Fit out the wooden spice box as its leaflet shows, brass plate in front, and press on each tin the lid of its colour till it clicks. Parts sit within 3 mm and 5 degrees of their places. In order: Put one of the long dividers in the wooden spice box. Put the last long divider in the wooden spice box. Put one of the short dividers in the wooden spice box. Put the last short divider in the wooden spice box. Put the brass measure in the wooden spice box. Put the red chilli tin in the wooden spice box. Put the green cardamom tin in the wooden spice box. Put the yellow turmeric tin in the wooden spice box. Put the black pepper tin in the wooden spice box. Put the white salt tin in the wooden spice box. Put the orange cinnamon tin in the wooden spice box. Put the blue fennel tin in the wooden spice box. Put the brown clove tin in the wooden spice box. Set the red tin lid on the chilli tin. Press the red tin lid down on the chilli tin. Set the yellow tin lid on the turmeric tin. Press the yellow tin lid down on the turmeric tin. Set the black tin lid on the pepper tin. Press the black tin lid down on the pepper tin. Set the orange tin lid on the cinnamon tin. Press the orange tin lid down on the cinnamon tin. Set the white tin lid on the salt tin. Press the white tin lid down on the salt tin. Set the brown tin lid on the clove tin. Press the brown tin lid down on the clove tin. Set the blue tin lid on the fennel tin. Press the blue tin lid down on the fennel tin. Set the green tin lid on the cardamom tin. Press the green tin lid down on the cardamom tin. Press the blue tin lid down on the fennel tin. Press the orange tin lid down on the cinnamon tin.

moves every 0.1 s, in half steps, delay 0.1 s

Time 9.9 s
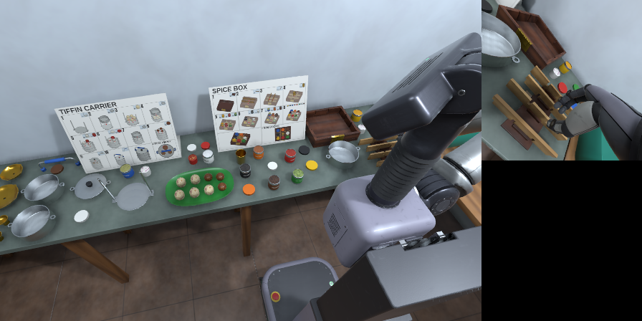C552 R663704432500600500479500598020t513523605i520555605m505556605r491534556e663603362

R488570532500502500500
R490574528
R492572517
R496568508t500505500i500496500m500495500
R498550501t500506500i500495500
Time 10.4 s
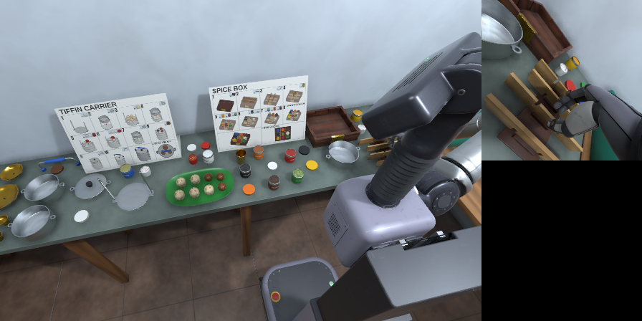C552 R661718437500600500480500598020t513523605i520555605m505556605r491534556e667615367

R499530498t500506500i500495500m500494500
Rt500505500i500495500m500494500
Rt500505500i500495500m500494500
Rt500505500i500494500m500494500
Rt500501500i500494500m500499500
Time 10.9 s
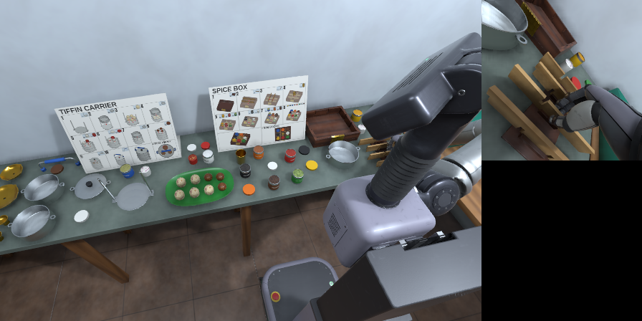C552 R661723437500600500480500598004t513531605i520547606m505547606r491534556e669622368

Rt500505498i500498499m500498498r500500499
Rt501510496i499497498m500496497r500500498
Rt501515495i498495497m499493497r500500497
Rt501516494i499495496
Ri499495497r500500498
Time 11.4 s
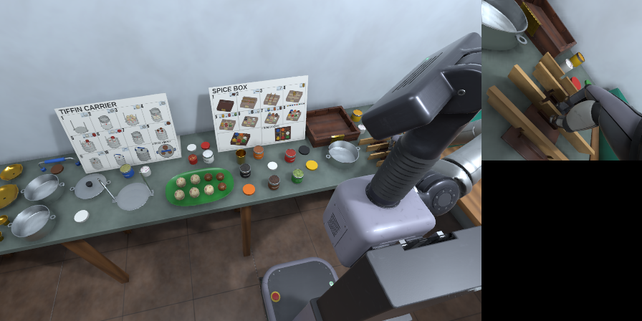C552 R661723437500600500480500598002t513531605i520545606m505546605r491534554e669622367

Rt502514495m500494497r500500498
R500490500r500500498
R500476500
R494452502i498493497r500500498
R485426506
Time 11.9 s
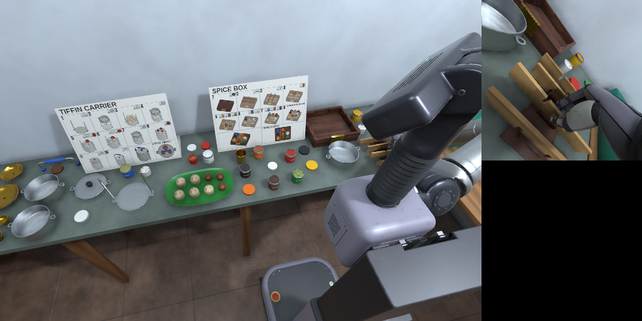C552 R661721437500600500480500598001t513532605i520546606m505546606r492534551e669621368

R466416521497500499500
R438424540492500498500r500501498
R412448560484500499500
R392474572482500498500e352452616
R383492577480500499500e333478617
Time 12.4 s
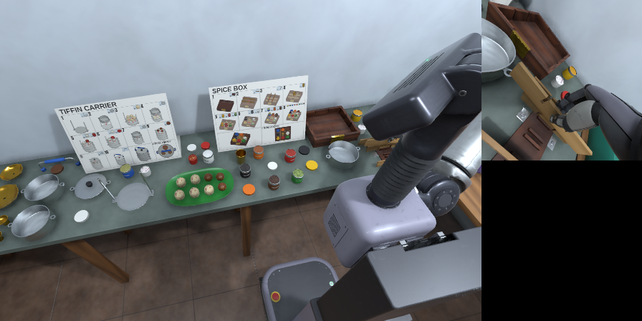C552 R651707444501600495480505598001t513532605i520546605m505546606r491535548e657606374

R379500578482498498500r500501499
R379502578482498498500
R379502578482498498500
R380502577482500498500
R382502576482500498500
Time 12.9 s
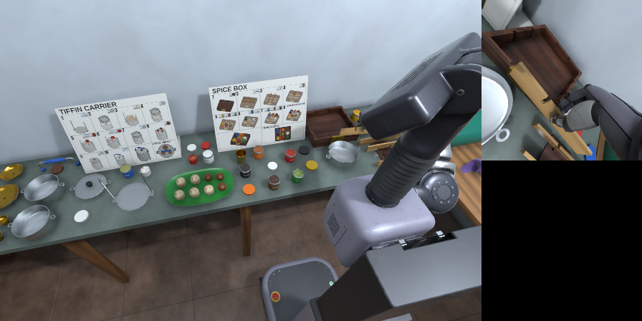C552 R630707458502598483480518596001t513532605i520546605m505546606r491536547e621605395

R389500571482500498500
R399500564482500498500
R412500555482500498500
R428500544482500498500
R448500531484498499500
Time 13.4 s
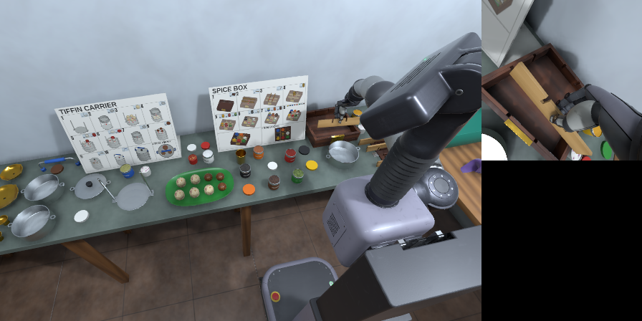C552 R606708473504595468480533592001t513532605i520546605m505546606r491536547e599621402

hold
R487498506
hold
hold
hold
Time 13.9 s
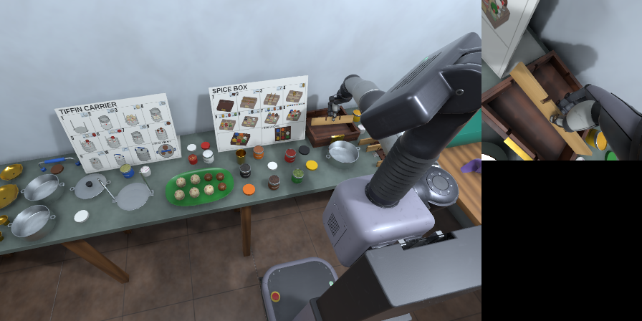C552 R601708476504592462479538590001t513532605i520546605m505546606r491536547e598631404

R502500496505496497500
R503502493507492493500
R503506493
R499508496504494495500
R499512498
R499510498500498500500
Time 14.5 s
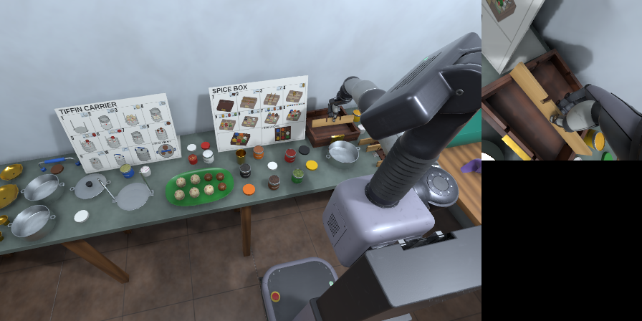C552 R602709476508593465477536591001t513532605i520546605m505546606r491536547e596629404

R499508498
R499506498501498502500
R500506500
R503504501500498500500
R503504501501498497500
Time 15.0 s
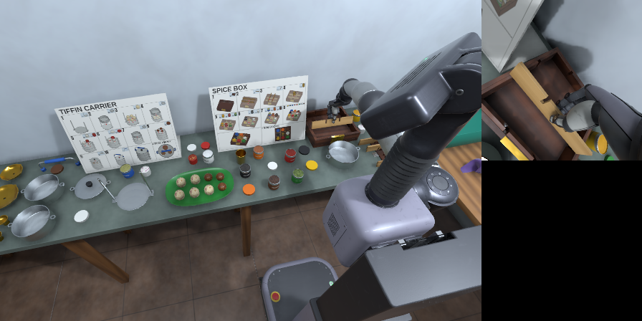C552 R602711476509593466476535590001t513532605i520546605m505546606r491536547e597631404

R502502499501500494500
R499502498504502495500
R499502498507504495500
R498502497519502499500
R499502491529502504500
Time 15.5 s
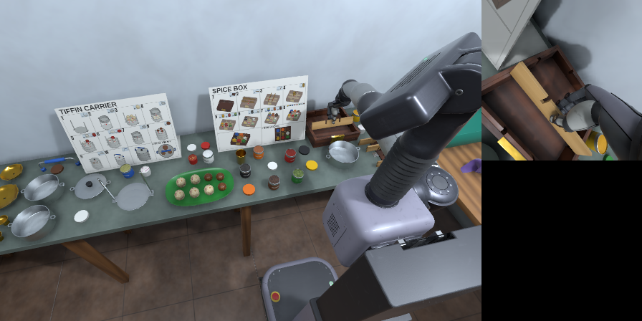C552 R603712477511594467477535591001t513532605i520546605m505546606r491536547e596631404

R501502484538500506500
R502504482542500508500
R504510481541500506500
R501510480539500507500
R499502488528500505500
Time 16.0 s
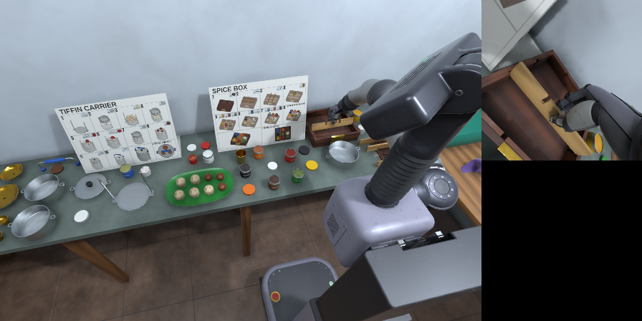C552 R603713475507599488476513596001t513532605i520546605m505546606r491536547e602619402

hold
R497492499507500500500
hold
hold
hold
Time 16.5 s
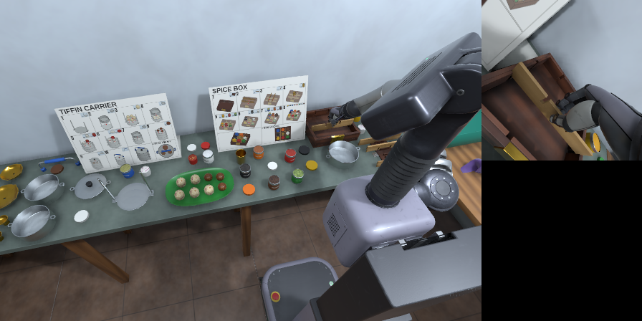C552 R603714474505600503477498597001t513532605i520546605m505546606r491536547e618616401

hold
R501510497498500501500
R501522497
R501530497
R499528498
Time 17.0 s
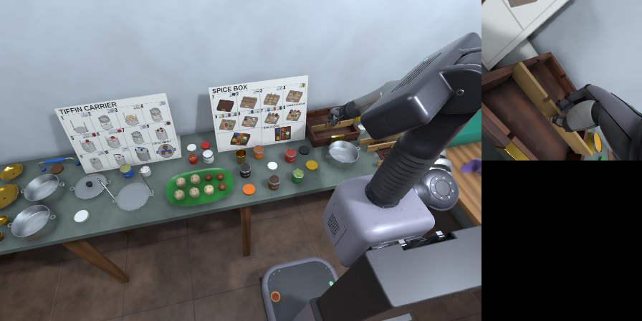C552 R603716474505600503477498597001t513532605i520546605m505546606r491536547e619618401

R499522498
R499514498t500510497i499495498m500495498
Rt500503499i500498499m500498499
Rt500499500i500501500m500501500
R499498498t500498500i500502500m500502500
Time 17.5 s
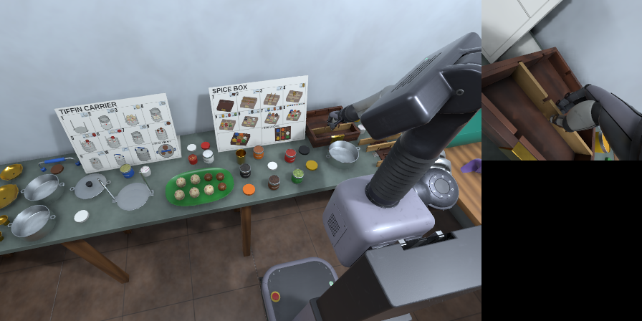C552 R603720474504600503477498597002t513532605i520546605m506546606r491536547e620622402

R499496498t500497500i500503500m500503500
Rt500496500i500504500m500504500
Ri500504500m500505500r500499504
hold
Rr500499505
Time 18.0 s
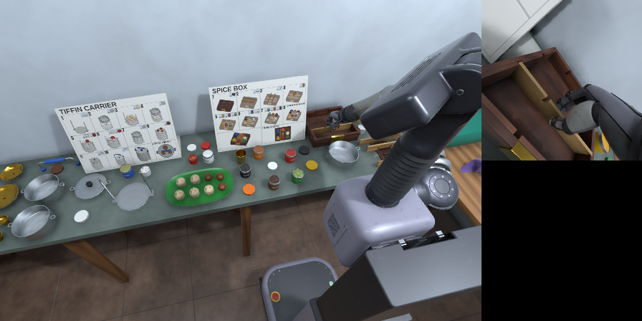C552 R603720474504600503477499597010t513528605i520551605m505550606r491536547e620622402

Rr500499504
Rr500499504
R499484498
R499462498
R513444494499500503500t500497500i500503500m500503500
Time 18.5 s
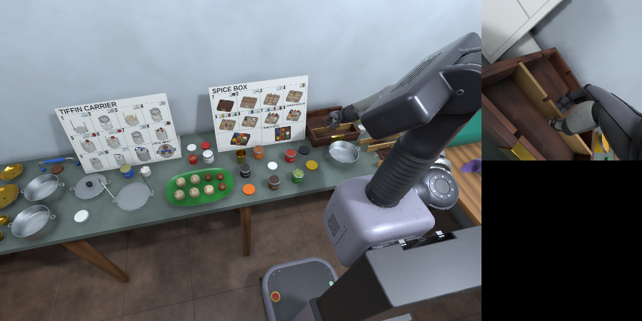C552 R603720474504600502477499597014t513526605i520552605m505553606r492534555e620621402

R540442487496502508500
R574456476494502509500
R604476468
R624492461498502504500
R633502457
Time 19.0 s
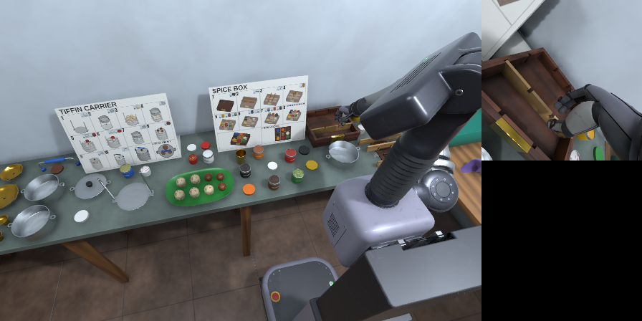C552 R613711472500600500477500597019t513524605i520555605m506556606r492534555e626613398

R633504457500502500500
R630506457500502500500
R625504460e567508464
R615504463500502500500
R599502468
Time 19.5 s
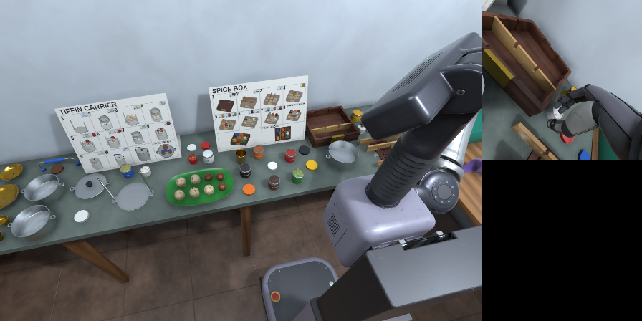C552 R640712463499600500479500598020t513523605i520555605m506556606r492534555e646614390

R580502475499502498500
R555502482
R529500490
hold
hold
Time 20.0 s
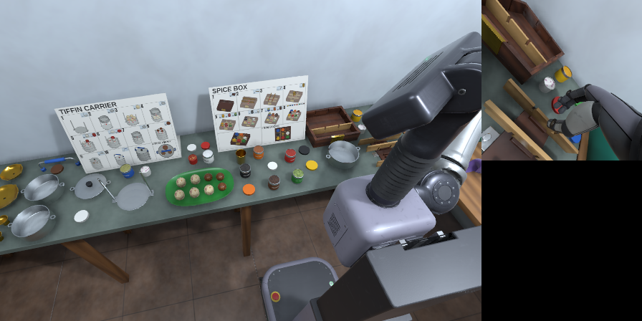C552 R656713458500600500480500598020t513523605i520555605m506556606r492534555e652616386

hold
R500512500
R500526500
R500548500
R499556498t500506500i500496500m500495500
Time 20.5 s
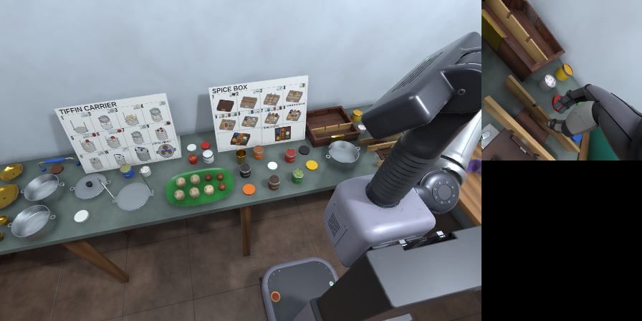C552 R657714459500600500480500598020t513523605i520555605m506556606r492534555e653617386

R499548498t500507500i500495500m500494500
R501528497t500507500i500495500m500494500
Rt500506500i500494500m500494500
R499502498t500506500i500494500m500494500
Rt500506499i500494499m500493499
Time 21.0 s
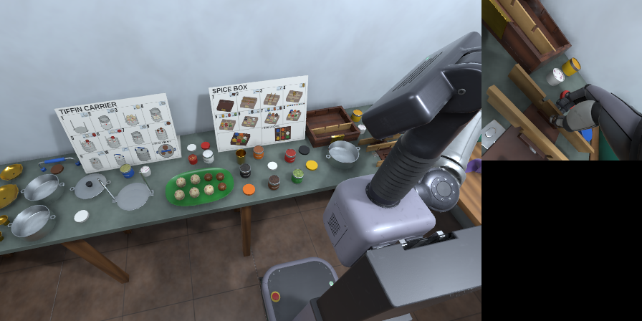C552 R657723459500600500480500598004t513531605i520548606m506548606r492534555e655624387

Rt500504498i500498499m500497498
Rt501510496i499497498m499496497r500500499
Rt502515495i498495498m499495497r500500497
Rt502516495i498494498m499493497
Rt502514495r500500498
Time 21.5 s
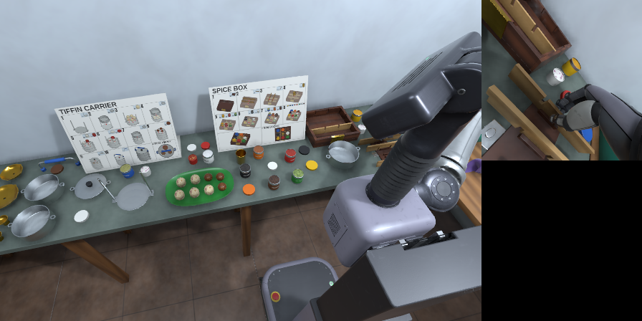C552 R657723459500600500480500598001t513533605i520547605m505547606r492534553e655624387

Rr500500498
Ri499493497r500500498
R499490498
R499474498r500500498
R492454503
R480434509
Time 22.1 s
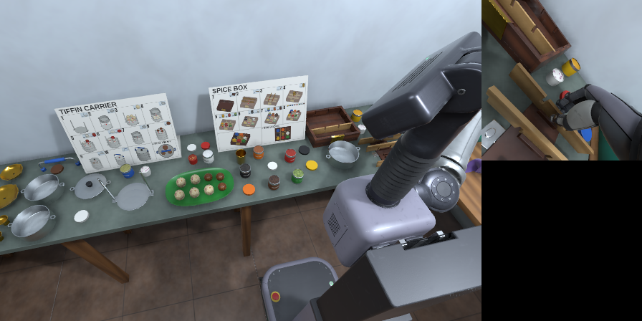C552 R657722459500600500480500598001t513533605i520547605m505547606r492534550e655623387

R459424518503500501500t501514495r500501498
R437422528509500503500
R417430538515500504500
R403442547518500505500
R396458549518500505500r500501499
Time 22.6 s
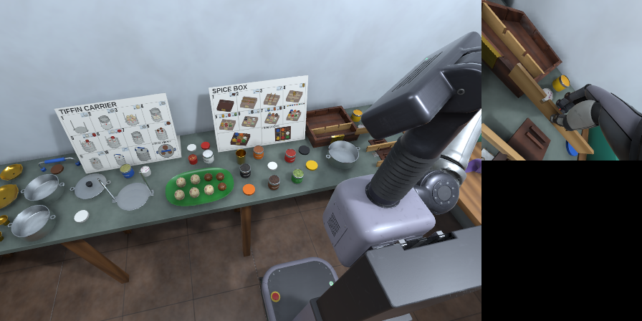C552 R648708463499600504480496598001t512533605i520547605m505547606r492535548e650613386

R390474551519500506500
R388488552519500506500
R388496552519500506500
R391502553519500506500
R392508552519502506500
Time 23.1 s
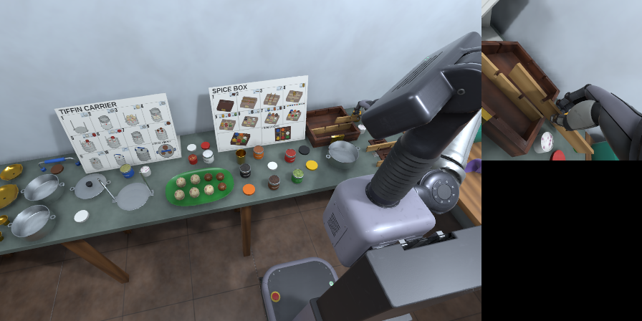C552 R626703474495598516480483596001t512533605i520547605m505547606r492536547e649617389

R399512547519502506500e494580526
R410516542519502506500e491580523
R426518534520500508500e492576517
R440516526522500507500e493568512
R456514518518500505500e496558508
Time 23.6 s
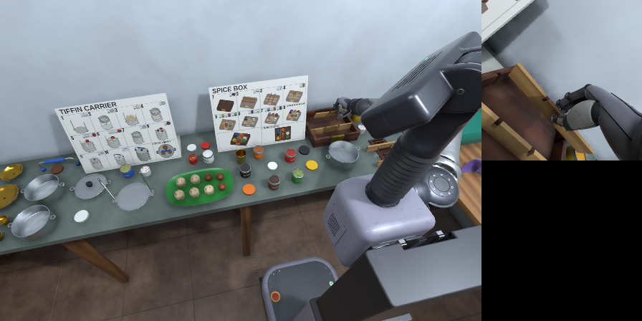C552 R607705484491596527482471594001t512533605i520547605m505547606r492536547e646631395

R474506508
hold
hold
hold
hold
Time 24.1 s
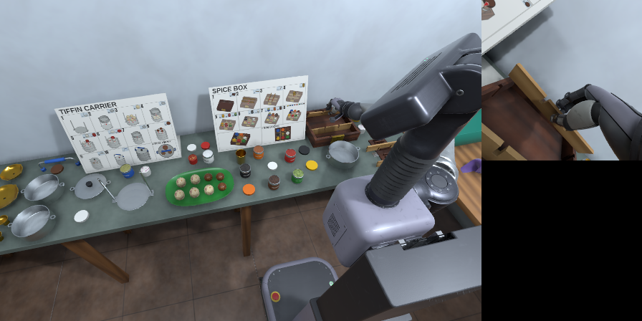C552 R600707487489593536483463591001t512533605i520547605m505547606r492536547e645638396

R498506497503500498500
R499514496505498497500
R499518496
R501516497
R499510498
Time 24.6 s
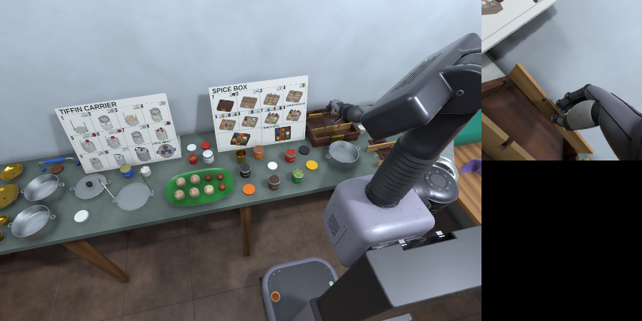C552 R600710487490592538482461590001t512533605i520547605m505547606r492536547e646640396

R498508497500502500500
R499504496500504500500
R502504496
R503502498501502497500
R503504498501500494500
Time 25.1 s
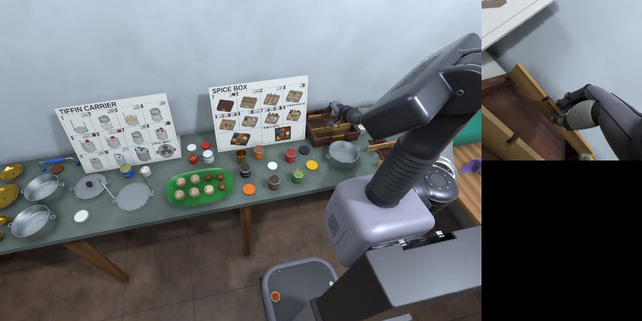C552 R601711486491592538483461591001t512533605i520547605m505547606r492536547e645642396

R501504497500498493500
R498504497495496493500
R496504501483496492500
R493504505473498492500
R493504507467500491500
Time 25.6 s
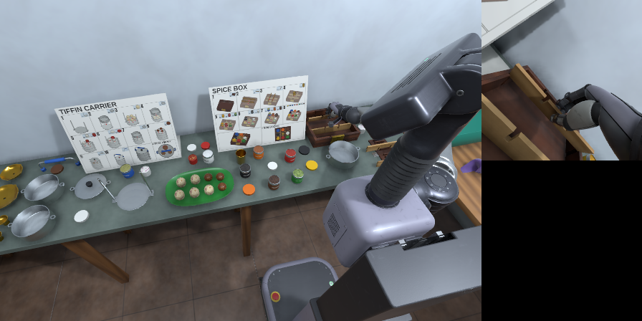C552 R601713486494594533480466592001t512533605i520547605m505547606r492536547e644640397

R492512503464500490500
R498514504468500493500
R504524502471502493500
R503508508479502495500t502512495m500491496r500501500e317488516
R501496512484502494500e345512507
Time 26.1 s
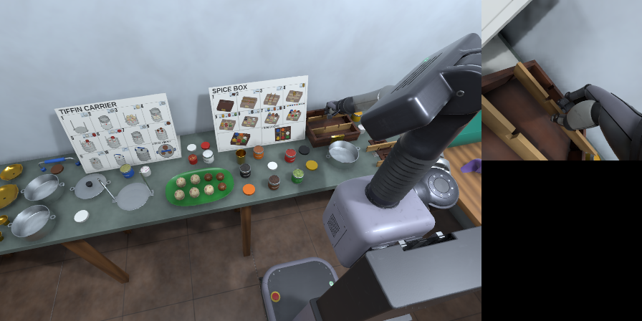C552 R600715487499599512479488597001t512535604i520549605m505549606r492536547e620627404

R498492511484500494500
R497490507487500495500
R498496501491500497500
R499498498
hold
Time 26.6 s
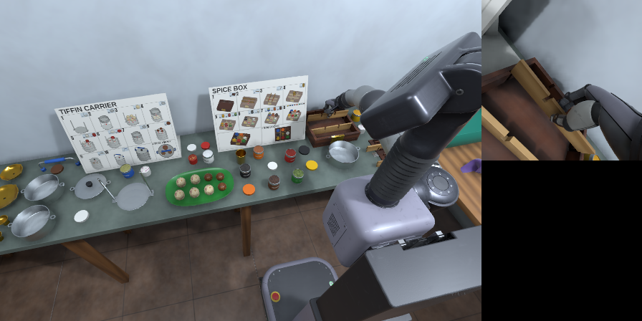C552 R600714489501600503478498598001t513533604i520547605m506547606r492537547e598630404

hold
hold
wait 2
R499498496
hold
hold
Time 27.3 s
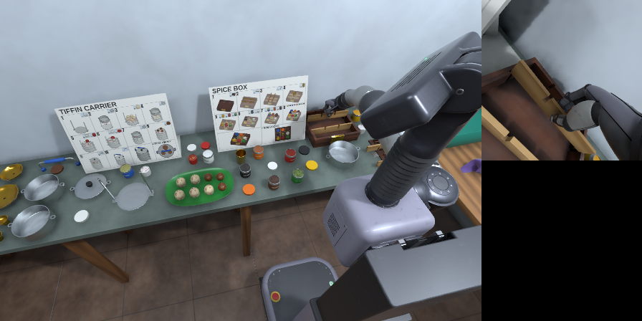C552 R600714489502600502478498598001t513533604i520547605m506547606r492537547e597630404

R499498498
hold
hold
R499490498
R499484498
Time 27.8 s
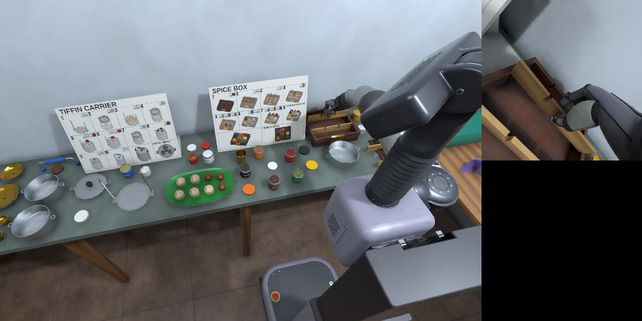C552 R600714489501600502479498598001t513533604i520547605m507547606r492537547e598630404

R499474498i499494498m498491495
R501470497503500501500
R501476494512500504500
R502490489521502505500
R495522475515500507500e629478501
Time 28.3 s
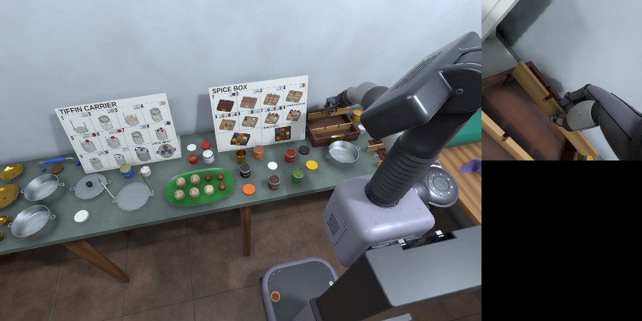C552 R600710489500600506479495598001t513533604i520548605m505547606r492537547e598626403

R489524473512500507500
R493492493518498505500
R497470507522500504500
R500466510525502505500
R498482501525502505500
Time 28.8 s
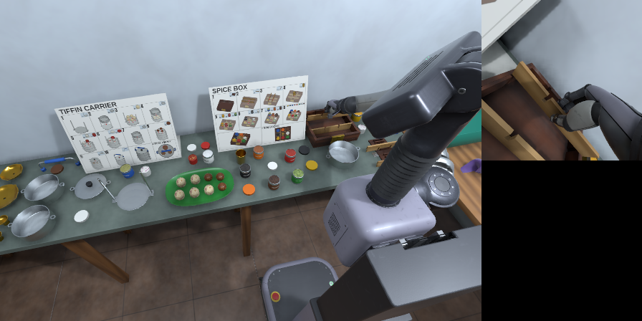C552 R600711487497598518479482596001t512533604i520548605m505546605r492537547e628627402

R499492496533502509500
R502494496533502509500
R503492498526502506500
hold
hold
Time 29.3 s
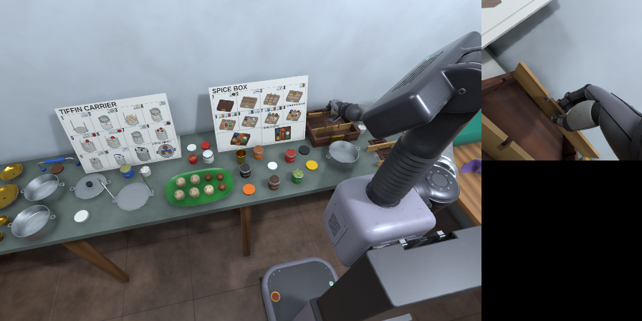C552 R601709487494593536482463591001t512533604i520548605m505546605r492537547e644639397

hold
hold
R501500497497490507500
R499502498495482511500
R499506498495482511500
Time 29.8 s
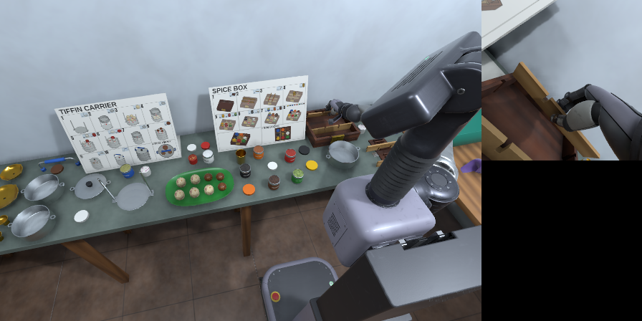C552 R600709487491593536481463591001t512533604i520548605m505546605r492537547e644640396

R498510497497488507500
R498512497
R499510498
R499508498
R498506497500502500500
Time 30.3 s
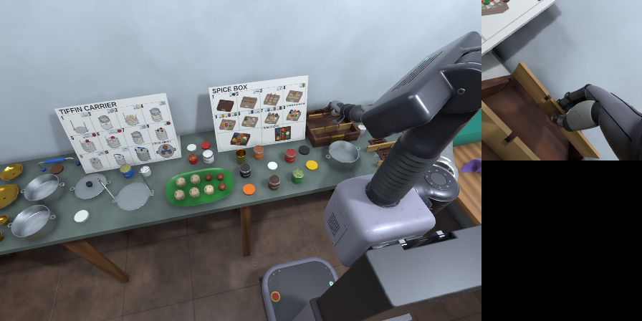C552 R600712487485593534476463590001t512533604i520548605m505546605r492537547e645642396

R502506496
R502504496500504500500
R502504496501502497500
R501504497501500494500
R499504496500498493500i498493497m500493496
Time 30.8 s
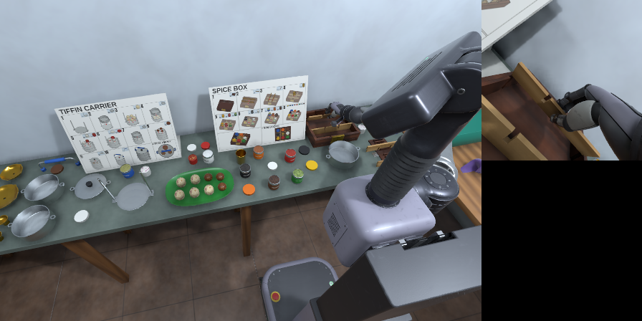C552 R601713487486593534478463590001t512533604i520547605m505546605r492537547e645643396

R498504497495496493500
R494506499483496492500
R491508501470496491500
R493508505462498490500
R497508507462502490500
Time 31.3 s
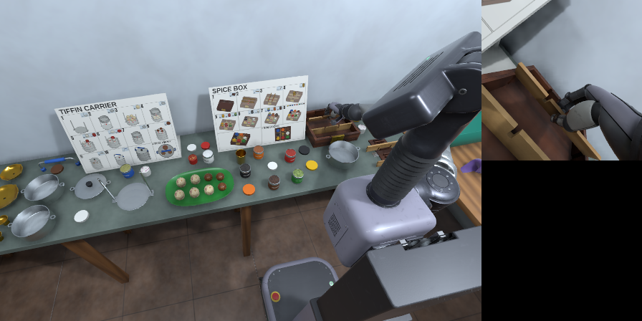C552 R600715487490596524473474593001t512533604i519548605m506547605r492537547e640638399

R501508512462502490500
R502506513462502490500
R500502510470500491500
hold
hold
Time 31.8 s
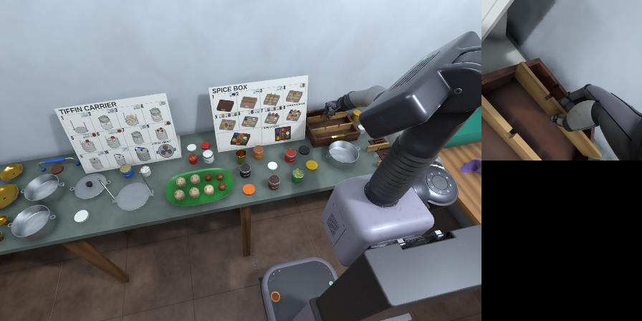C552 R600717488495600501473498596001t513534604i519548605m506547605r492537547e609631405

hold
hold
R496512498499502498500
R496524498499502496500
R496532498
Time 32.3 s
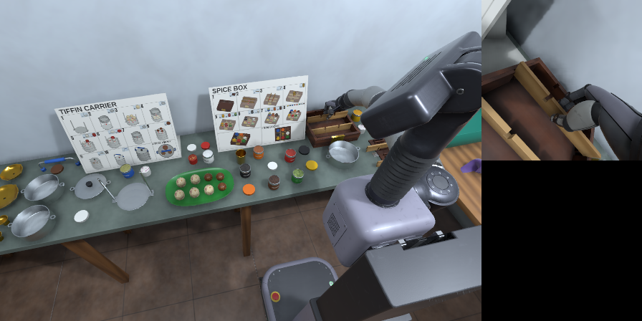C552 R600717489496600498473501596001t513534604i519548605m506547605r492537547e606632405

R498530497
R498522497
R499514498t501509497i499494498m499494497
Rt500503499i500498499m500498499
R499500498t500499500i500501500m500501500
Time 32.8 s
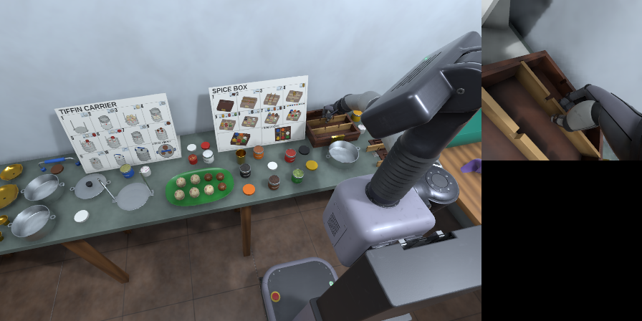C552 R600722489498600498474502596002t512533604i519548605m506547605r492537547e606637405

Rt500498500i500503500m500502500
R499496498t500497500i500504500m500503500
Rt500497500i500504500m500504500
Rt500496500i500501500r500500501
Rr500499504
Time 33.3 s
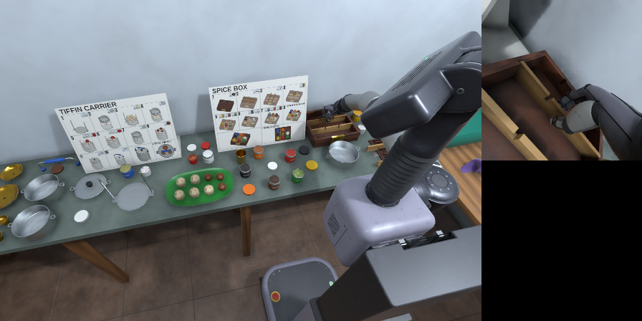C552 R600722489498600498474502596009t512530604i520552605m506551605r492537547e606638406

R498498497i501500500r500497505
Ri500501500m499500500r500498506
Rt501499500
R499480498r500500503
R499448498
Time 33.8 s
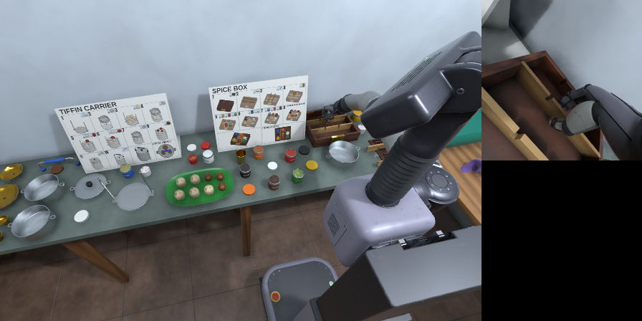C552 R600722488498600497474502596013t512527604i520553605m505552605r492534554e606637405

R509428489502500499500t500497500i500503500m500503500
R529428471505502497500t500497500r500500501
R553448447
R576472424502502496500
R588490409501502497500
